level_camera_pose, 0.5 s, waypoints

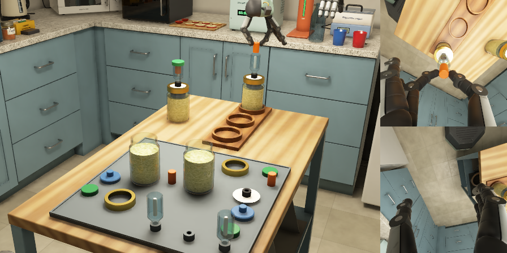R 546 283 1740, 0 100 0, -60 0 -80, 126, tips 0 -75 145, 23 74 147, 0 74 147, -23 74 147. L 230 350 1519, 0 100 0, -100 0 -10, 17, tips 0 19 145, 23 -89 140, 0 -16 147, -23 -90 139. Base. Camera 615, 0 40 92, 100 -1 0
R636571685500600500440500420126t500500500i500500500m500500500r500500500 L557588630500600500400500490017t500500500i500500500m500500500r500500500 B500500500

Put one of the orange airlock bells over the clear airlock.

L557593630499600500401499490002t500495498m500507497r500497497
